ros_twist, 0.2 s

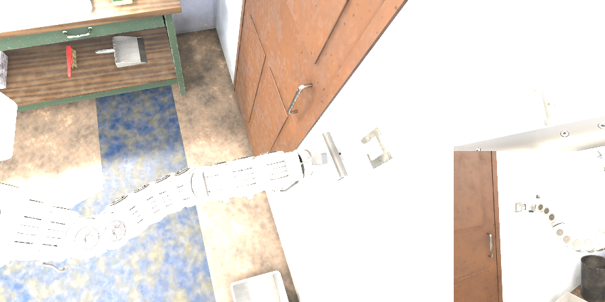R 908 -183 1316, 98 -21 0, -21 -98 0, 0. Base. Camera 460 -243 1916, 20 31 -93, 89 -44 4

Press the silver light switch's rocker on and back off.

twist: {linear: {x: 0.022, y: -0.004, z: 0.000}, angular: {x: 0.00, y: 0.00, z: 0.00}}
gripper: {position: 0.000}
cmd_vel: {linear: {x: 0.000, y: 0.000}, angular: {z: 0.00}}
